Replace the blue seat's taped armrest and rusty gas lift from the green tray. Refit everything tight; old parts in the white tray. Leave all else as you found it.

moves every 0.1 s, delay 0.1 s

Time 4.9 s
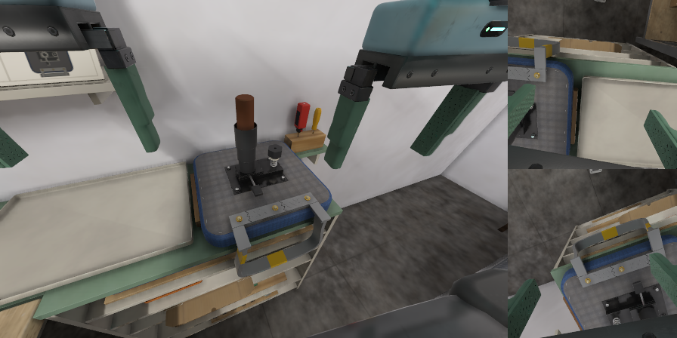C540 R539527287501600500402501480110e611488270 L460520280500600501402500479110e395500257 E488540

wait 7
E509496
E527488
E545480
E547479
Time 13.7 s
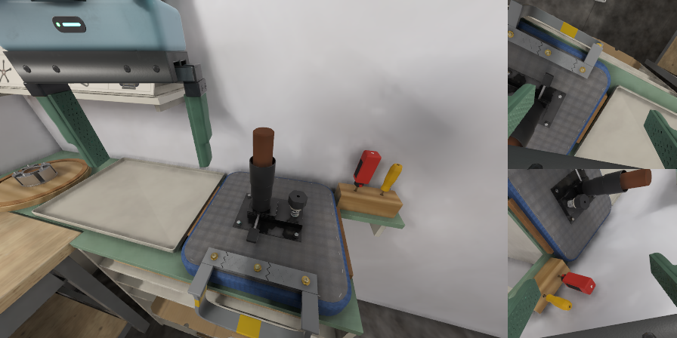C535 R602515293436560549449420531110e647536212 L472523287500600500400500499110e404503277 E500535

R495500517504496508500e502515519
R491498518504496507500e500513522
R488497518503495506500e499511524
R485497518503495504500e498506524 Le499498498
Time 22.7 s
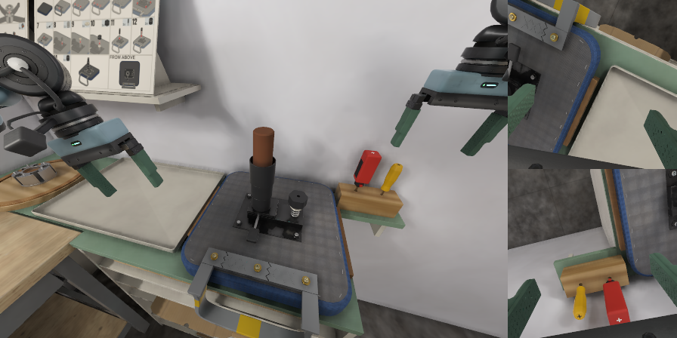C535 R587537319500600500403500525110e624507256 L436556312523597498403523511110e372519258 E500535

L471505503502508513500
L474503503502507511500
L479502502501506509500
L483501501501504508500
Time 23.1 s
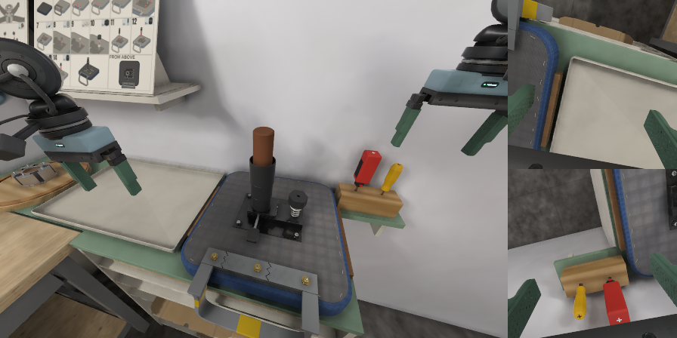C535 R587537319500600500403500525110e624507256 L424557313507600500403506522110e372519257 E500535

L488500501501503506500
L492500500500502504500
L496500500
hold
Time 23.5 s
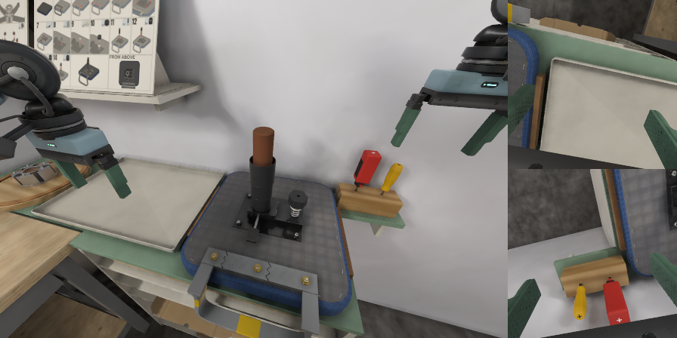C535 R587537319500600500403500525110e624507256 L421557314500600500403500525110e371519257 E500535

hold
R503508520500500500490 L501510505500500500460
R505517541500500500480e483502523 L502518509500501500460
R506522551500500499500e477503530 L502515508500501500460
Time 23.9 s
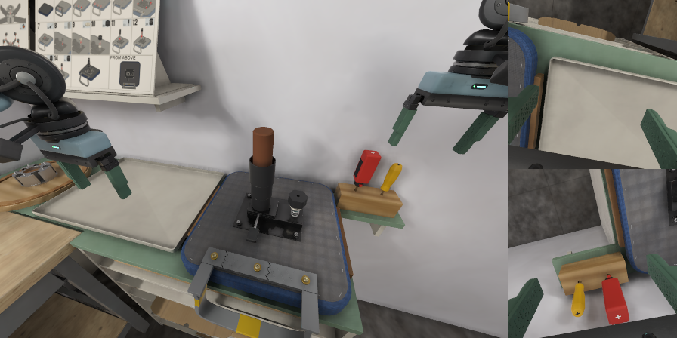C535 R588541328499600500403500525091e621508261 L421561316500600500403500525089e372521259 E500535

R506520551501500499489e474505531 L501505503500500500460
R506520549e470508534 L500500500500500500460
R506520547501500499490 L500500499500500500472
R505516542
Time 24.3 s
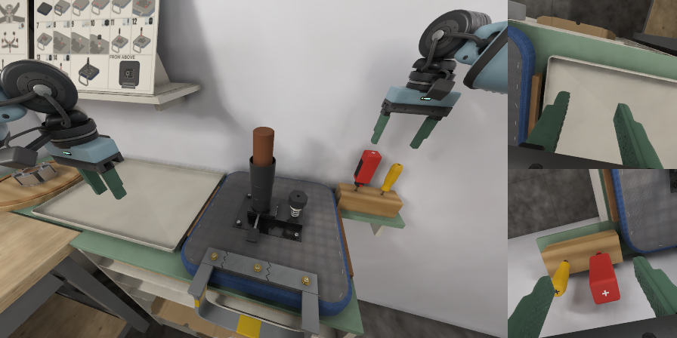C535 R591549349500600500403500525070e608511275 L421562316500600500403500526032e372521259 E500535

R504514536
R504512531
R503509521
hold
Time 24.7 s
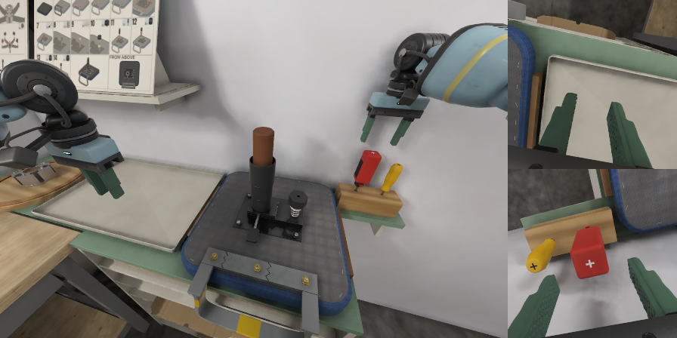C535 R592554361500600500403500525070e594517286 L421562316500600500403500526032e372521259 E500535

hold
hold
hold
hold
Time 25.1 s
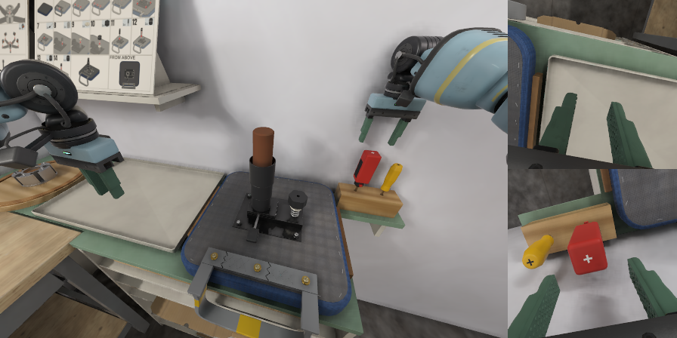C535 R592554362500600500403500525070e593517286 L421562316500600500403500526032e372521259 E500535

R501512499
R502523496500499500500
R503530496
R502530498
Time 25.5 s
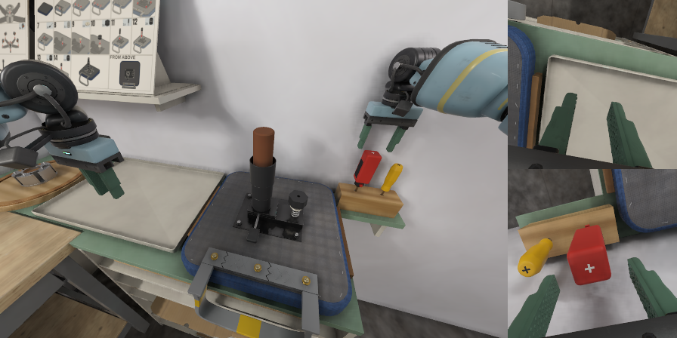C535 R593562360500600500403500524070e600520284 L421562316500600500403500526032e372521259 E500535

R500531499
R500532500
R500532500
R500529500
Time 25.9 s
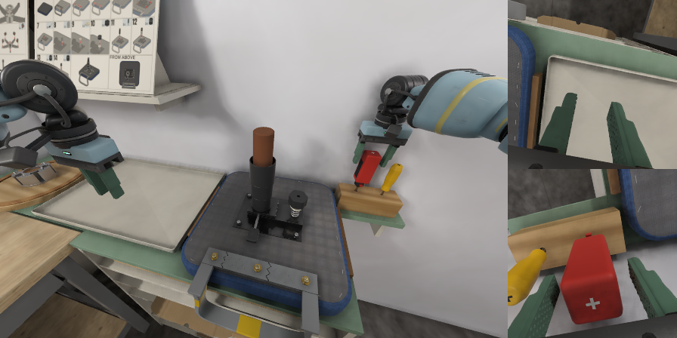C535 R593576360500600500403500524070e604525284 L421562316500600500403500526032e372521259 E500535

R500518500
R500506500
hold
R500500500500500500460
R500500500500500500460
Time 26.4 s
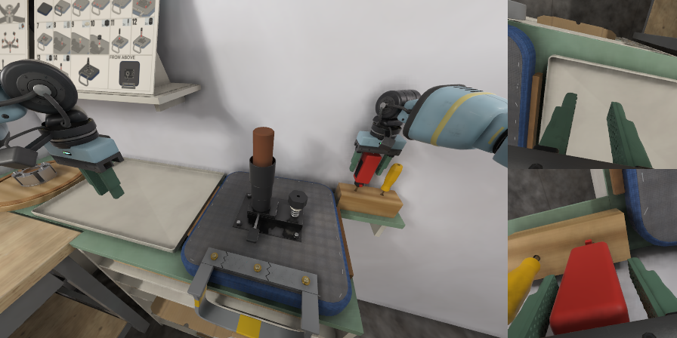C535 R593581360500600500403500524070e605528284 L421562316500600500403500526032e372521259 E500535

R500500500500500500460
R500500500500500500460
R500500500500500500460
R500500500500500500490
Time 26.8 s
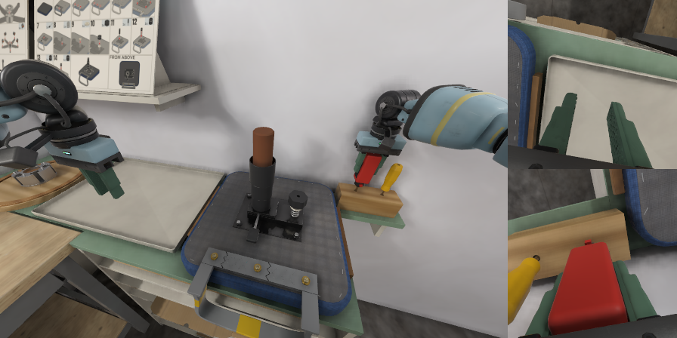C535 R593581360500600500403500524042e605528284 L421562316500600500403500526032e372521259 E500535

R500500500500500500490
R500500500500500500490
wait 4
R500482500e495489501
R501464500
R500453501
R499457498
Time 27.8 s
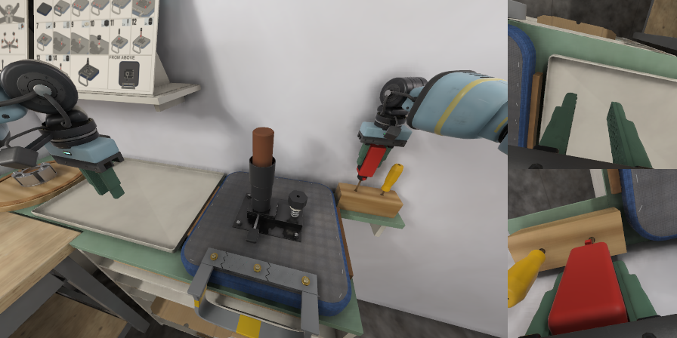C535 R593569360500600500403500524042e602522284 L421563316500600500403500526032e372521259 E500535

R491462490500499500500
R482471480500498500500
R474483469500497500500
R469493462500497501500e525487477
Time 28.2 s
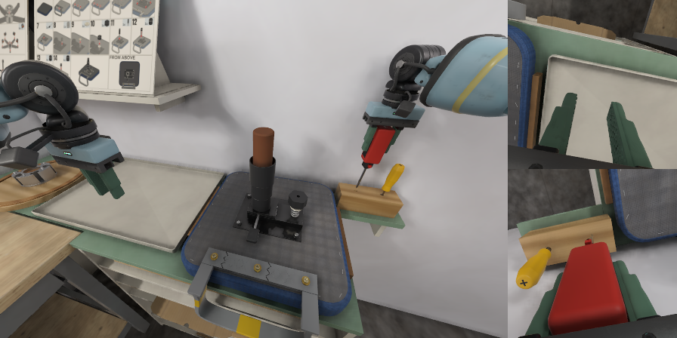C535 R587557353501600501402501522042e606515278 L421563316500600500403500526032e372521259 E500535

R466497460500497501500e521489479
R465498460499497501500e517492481
R465497460499497501500e513493485
R466497460500497501500e510493487
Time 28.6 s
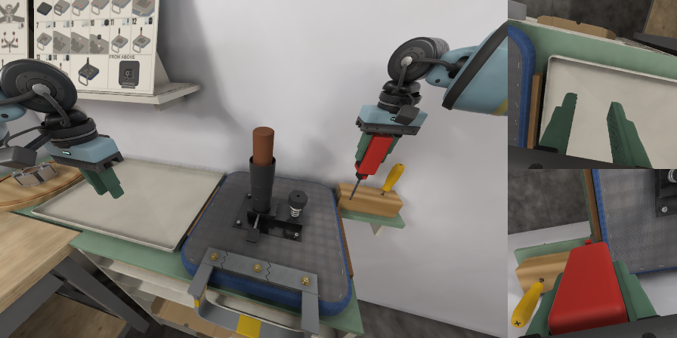C535 R572556336501600501401500517042e614511270 L421562316500600500403500526032e372521259 E500535

R466498460e507493489
R466498460499498500500e503493492
R465497460499497501500e500491494
R465498460500496501500e498492496
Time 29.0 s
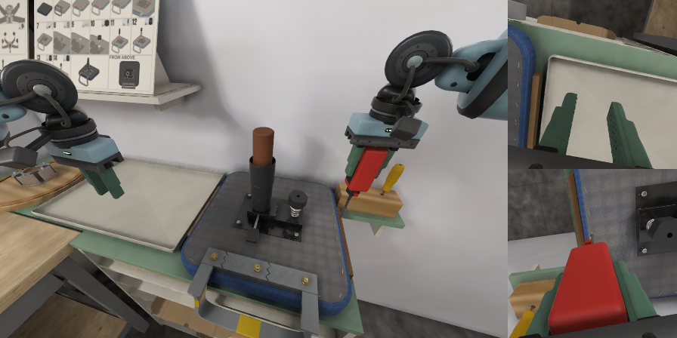C535 R558556319501600501401500514042e616508266 L421562316500600500403500526032e372521259 E500535

R463497462500497501500e493490499
R461499465499498500500
R457500470499498500500e482494512
R454501474500498501500e477497517
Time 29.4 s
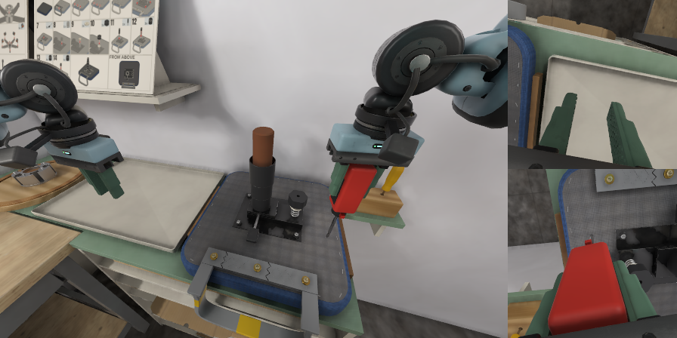C535 R542555304501600502400501510042e611504268 L421562316500600500403500526032e372521259 E500535

R452502480e470492517
R451502485e463488516
R449503489499499500500e458489517
R448504492e454491516
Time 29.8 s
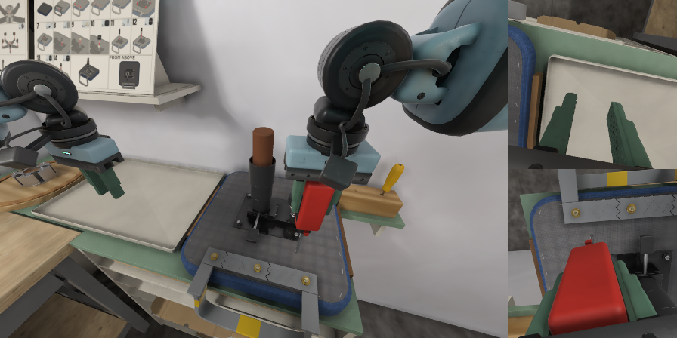C535 R521557297501600502400500508042e595500276 L421562316500600500403500526032e372521259 E500535

R448503493e454493514
R453503494e457496511
R470501496e473497505
R490501499
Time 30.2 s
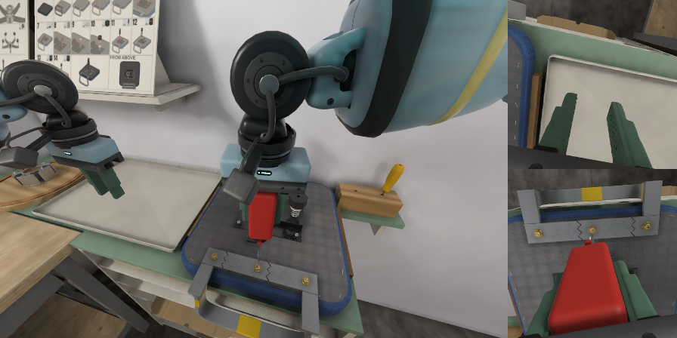C535 R502558294501600502400501508042e578498280 L421563316500600500403500526032e372521259 E500535

hold
hold
hold
hold
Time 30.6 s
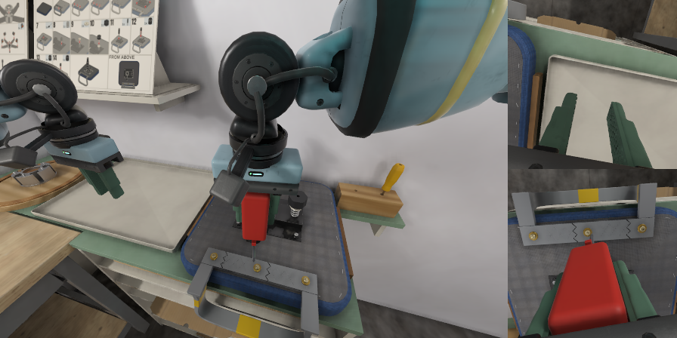C535 R502558294500600502400500508042e578498280 L421562316500600500403500526032e372521259 E500535

R504506500
R509512500
R507510501
hold
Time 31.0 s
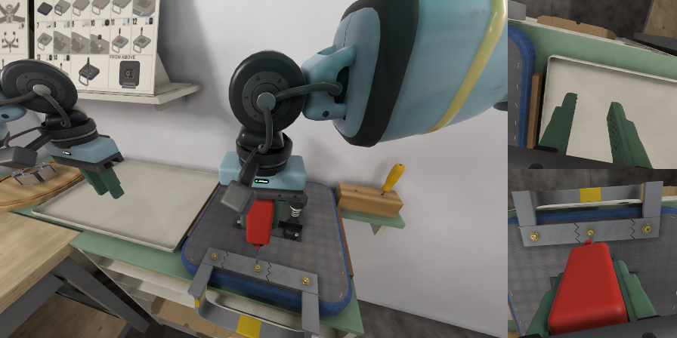C535 R504562294500600502400500508042e580499281 L421562316500600500403500526032e372521259 E500535

R500499500
hold
hold
R500500499
R500502499
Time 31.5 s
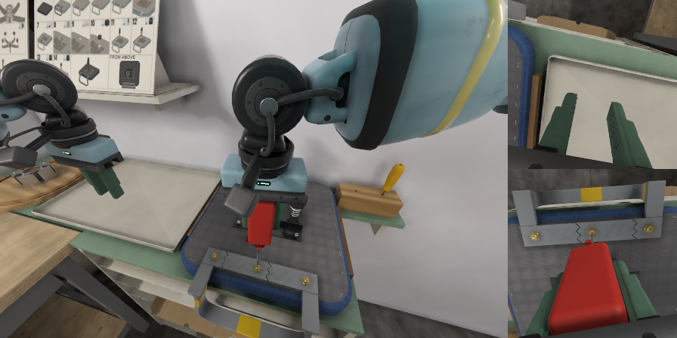C535 R504562294500600502400500508042e581499281 L421562316500600500403500526032e372521259 E500535

R499508499
R499512500
R500509500
hold
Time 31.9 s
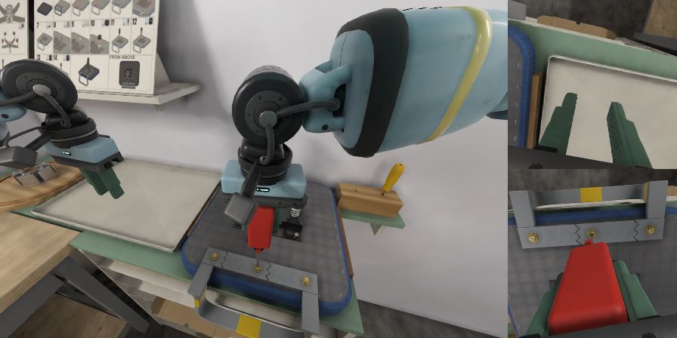C535 R504565295500600502400500508042e580501282 L421562316500600500403500526032e372521259 E500535

hold
hold
hold
hold
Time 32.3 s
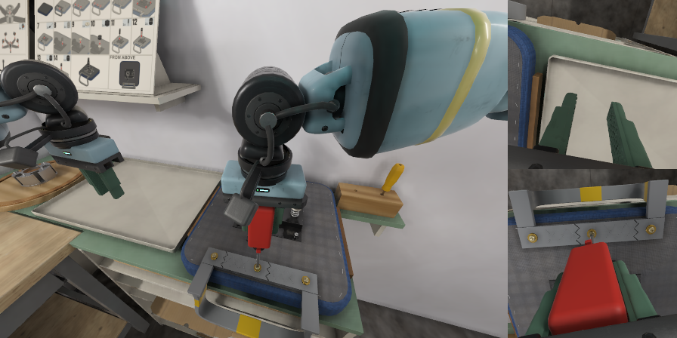C535 R504565294500600502400500508042e580501282 L421562316500600500403500526032e372521259 E500535

hold
hold
hold
hold
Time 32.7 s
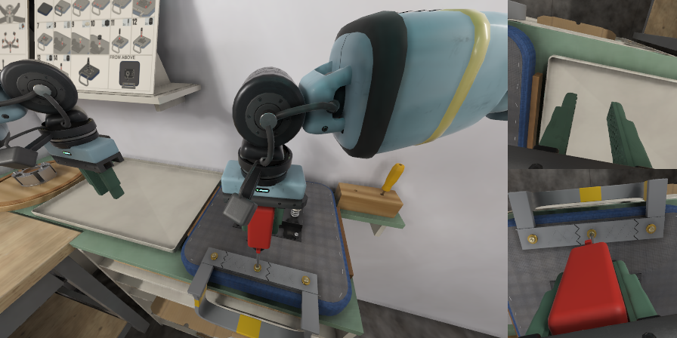C535 R504565295500600502400500510042e580501282 L421562316500600500403500526032e372521259 E500535

R500505499500498500500
hold
hold
hold
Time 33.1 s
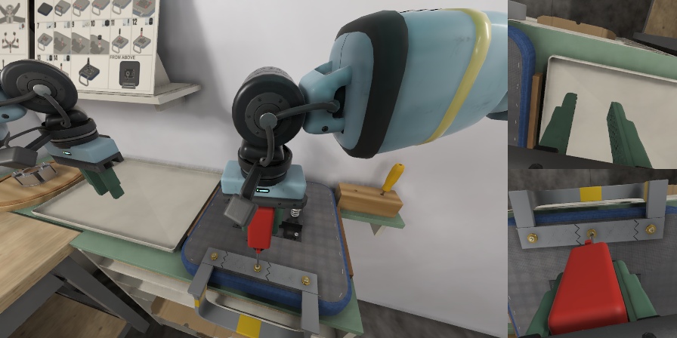C535 R504565294500600503400500508042e580500282 L421562316500600500403500526032e372521259 E500535

hold
hold
hold
R500506500
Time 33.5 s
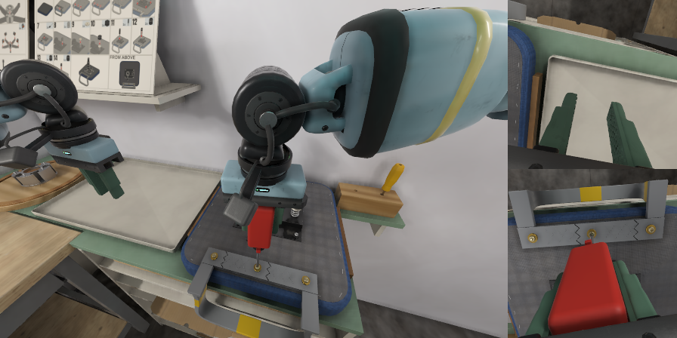C535 R504565294500600503400500508042e580500282 L421562316500600500403500526032e372521259 E500535

hold
R500506500
hold
hold
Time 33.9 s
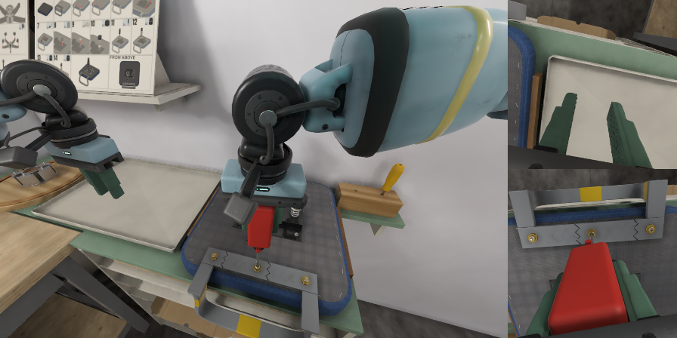C535 R504564295500600502400500508042e580500282 L421562316500600500403500526032e372521259 E500535

hold
hold
hold
R500507500
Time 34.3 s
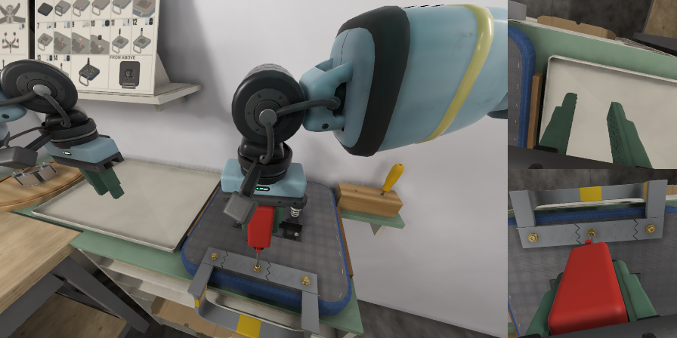C535 R504564295500600502400500508042e580500282 L421562316500600500403500526032e372521259 E500535

R500506500
hold
hold
hold
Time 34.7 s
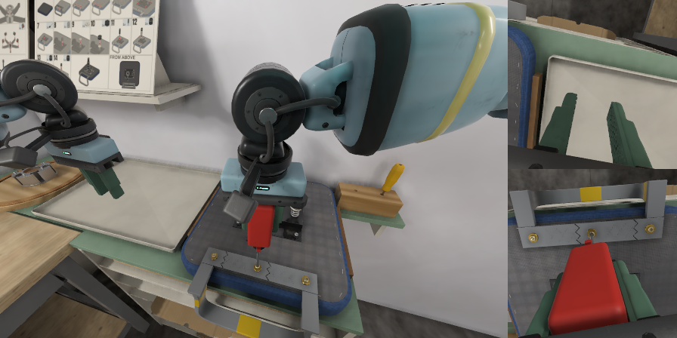C535 R504564295500600502400500508042e580500282 L421562316500600500403500526032e372521259 E500535

hold
hold
hold
R500506500
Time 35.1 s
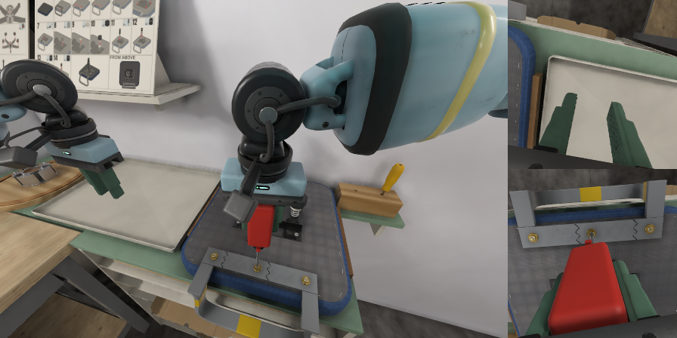C535 R504564295500600502400500508042e580500282 L421562316500600500403500526032e372521259 E500535

hold
hold
hold
hold
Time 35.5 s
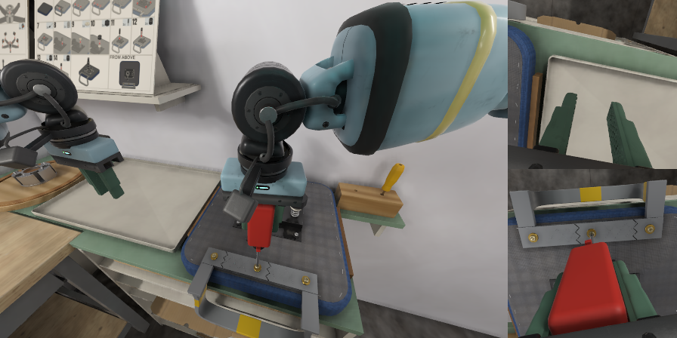C535 R504564294500600502400500508042e580500282 L421562316500600500403500526032e372521259 E500535

hold
hold
hold
hold
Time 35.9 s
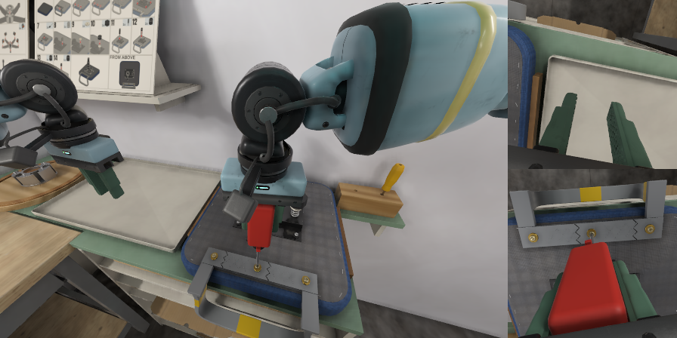C535 R504564294500600502400500508042e580500282 L421562316500600500403500526032e372521259 E500535

hold
hold
hold
hold
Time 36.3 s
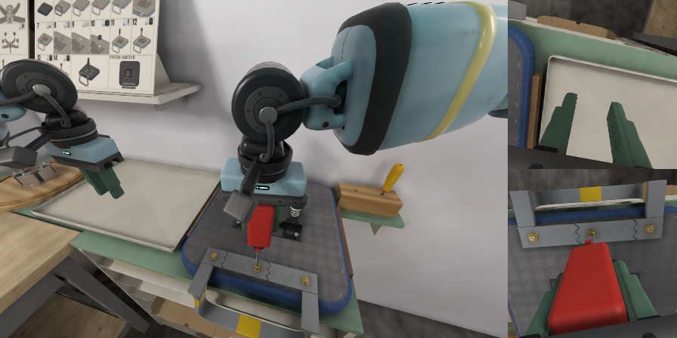C535 R504564294500600502400500508042e580500282 L421562316500600500403500526032e372521259 E500535

hold
hold
hold
hold
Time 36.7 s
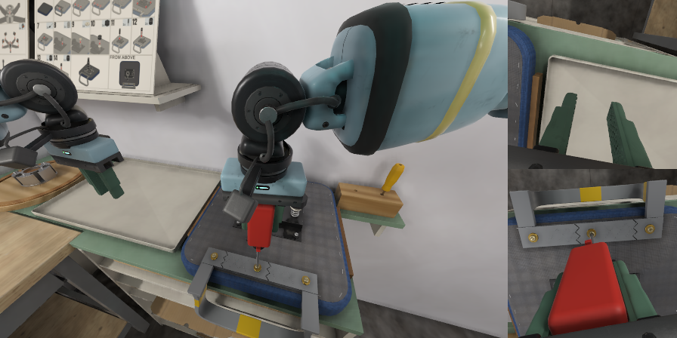C535 R504564294500600502400500508042e580500282 L421562316500600500403500526032e372521259 E500535

hold
hold
R500495500
R497485501e497493496
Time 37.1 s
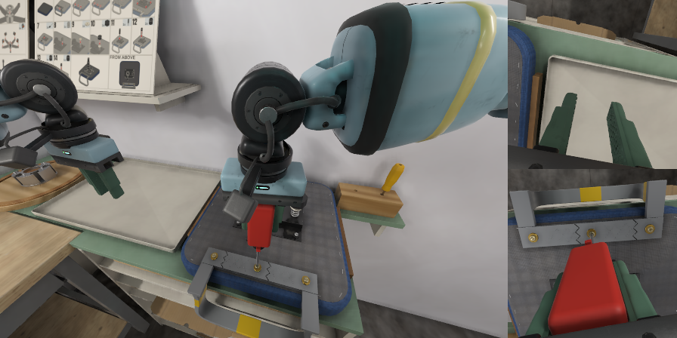C535 R504564294500600502400500508042e580500281 L421562316500600500403500526032e372521259 E500535

R482484504e483493499
R467493507e468497504
R460501509500499500500e460501506
R459501511
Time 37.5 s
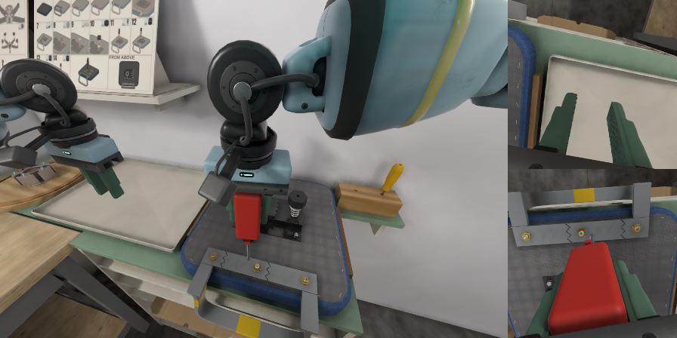C535 R495560297500600502400500508042e569499282 L421562316500600500403500526032e372521259 E500535

R459502510
R462502509
R476501506
R492499502
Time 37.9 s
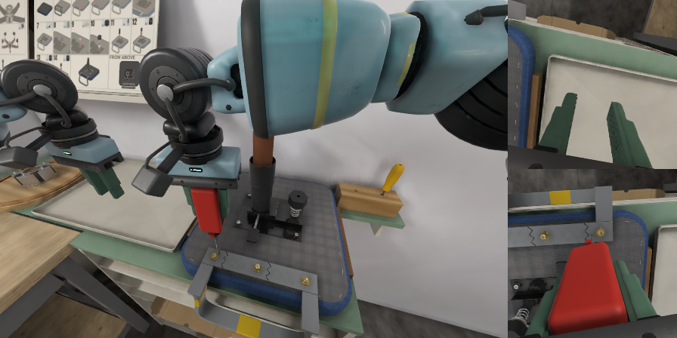C535 R478561300500600502400500507042e554502284 L421562316500600500403500526032e372521259 E500535

hold
hold
R500499500500499500500
hold
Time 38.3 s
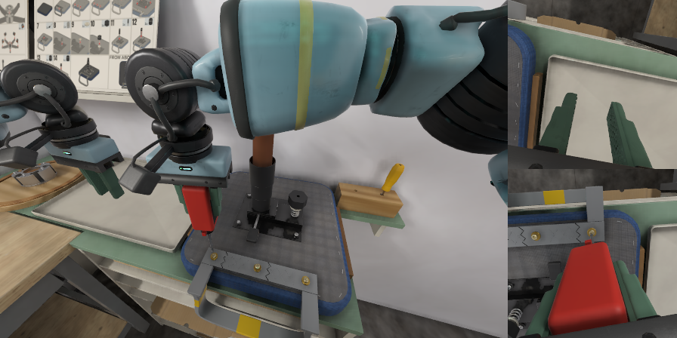C535 R478561301500600502400500507042e553502284 L421562316500600500403500526032e372521259 E500535

R500503500
R501507501
R501512501
R500514501
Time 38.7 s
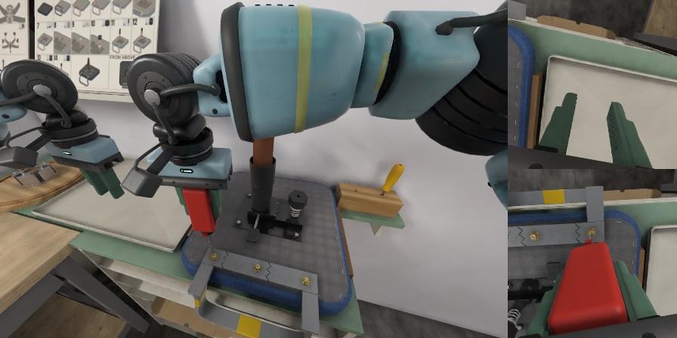C535 R478563301500600502400500506042e554503285 L421562316500600500403500526032e372521259 E500535

R500512500
hold
R500508500
hold
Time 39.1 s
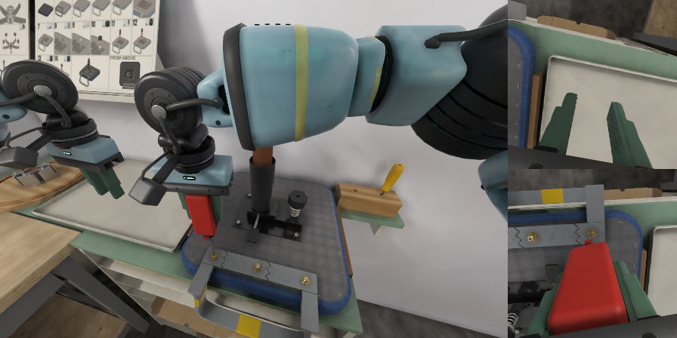C535 R478565301500600503400499507042e554504285 L421563316500600500403500526032e372521259 E500535

hold
hold
hold
hold
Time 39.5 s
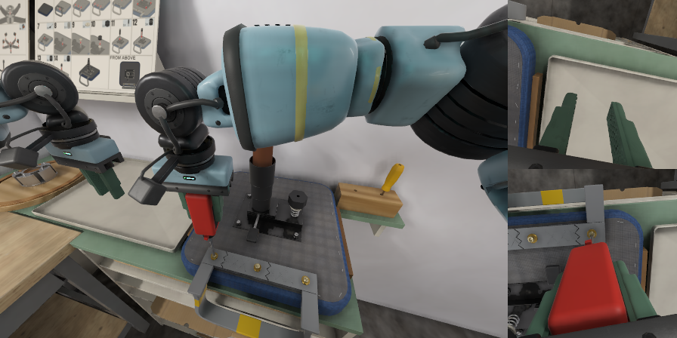C535 R478565301500600502400500509042e554504285 L421563316500600500403500526032e372521259 E500535

hold
R500506500
hold
hold
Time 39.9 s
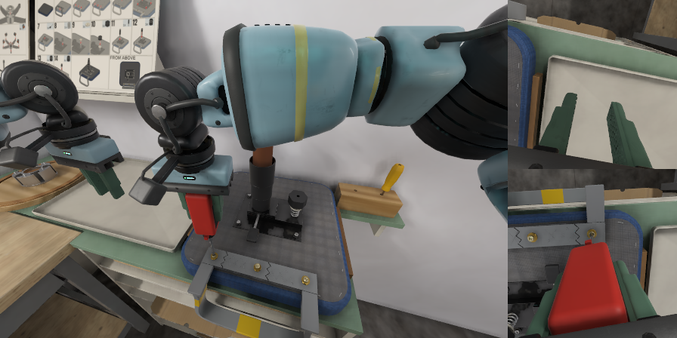C535 R478565301500600502400500507042e554504285 L421562316500600500403500526032e372521259 E500535

hold
hold
hold
hold
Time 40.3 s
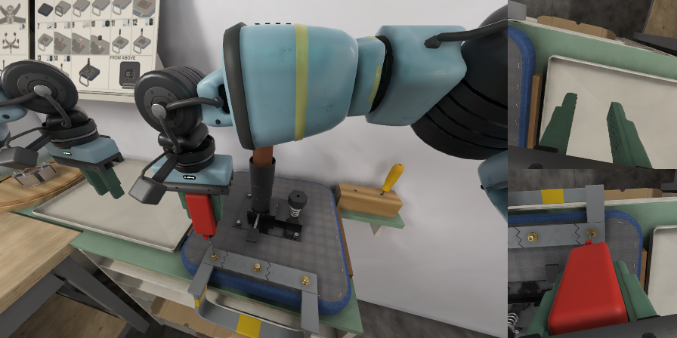C535 R478565301500600502400500507042e554504285 L421562316500600500403500526032e372521259 E500535

hold
R499507500
hold
hold
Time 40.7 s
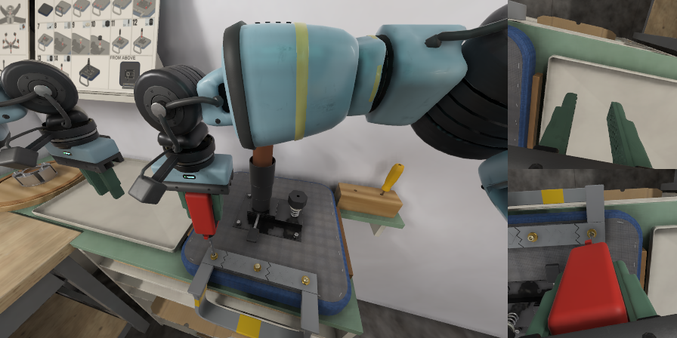C535 R478565301500600502400500507042e553504285 L421562316500600500403500526032e372521259 E500535

hold
hold
R500508500
hold
